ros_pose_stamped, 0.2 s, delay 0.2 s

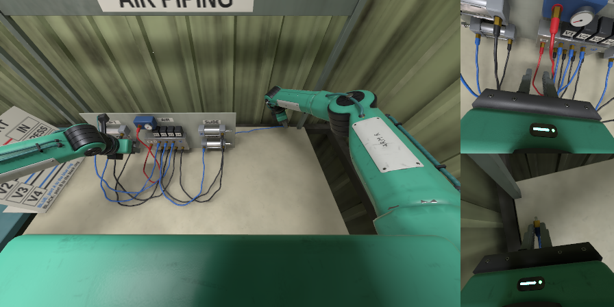R 781 -310 69, -1 -50 -86, -100 1 0, 13. L 521 406 164, 50 -1 -87, 0 -100 1, 24. Base. Head 0 53. Camera 131 3 669, 60 0 -80, 0 -100 0
right_pose: {position: {x: 0.7807, y: -0.3096, z: 0.0688}, orientation: {x: 0.680, y: -0.685, z: 0.183, w: 0.186}}
right_gripper: {position: 0.0127}
left_pose: {position: {x: 0.5214, y: 0.4061, z: 0.1637}, orientation: {x: 0.966, y: -0.001, z: 0.258, w: 0.003}}
left_gripper: {position: 0.0237}
base: {forward: 0.0000, left: 0.0000, turn_left: 0.000}
head: {pan: 0.002, tilt: 0.926}

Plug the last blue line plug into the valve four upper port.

right_pose: {position: {x: 0.7299, y: -0.3157, z: 0.1287}, orientation: {x: 0.651, y: -0.714, z: 0.174, w: 0.193}}
right_gripper: {position: 0.0000}
left_pose: {position: {x: 0.5124, y: 0.3514, z: 0.1755}, orientation: {x: 0.966, y: -0.002, z: 0.258, w: 0.003}}
base: {forward: 0.0002, left: 0.0000, turn_left: 0.000}
